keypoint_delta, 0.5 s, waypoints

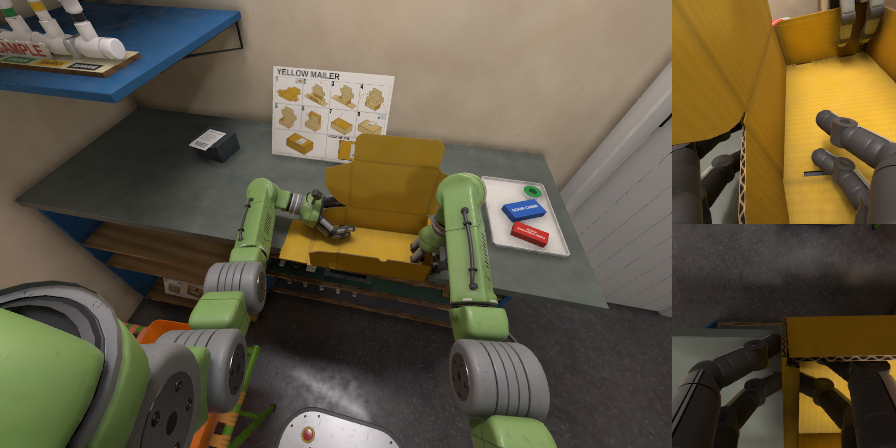R 238 622 382, 0 100 0, -99 0 16, 4, tips 19 -7 145, 18 14 145, -18 13 144, -18 -7 146. L 40 618 531, 94 34 -7, -15 22 -96, 50, tips 18 33 147, 18 -33 146, -18 -33 147, -18 33 146. Base. Head 14 50. Camera 1458, 0 77 64, 100 0 0

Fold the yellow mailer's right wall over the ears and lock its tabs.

R500499499495501502504501500t500509495i500488496m500484493r500519490 L500510499t500500500i500500500m500500500r500500501 B500500500 E499500
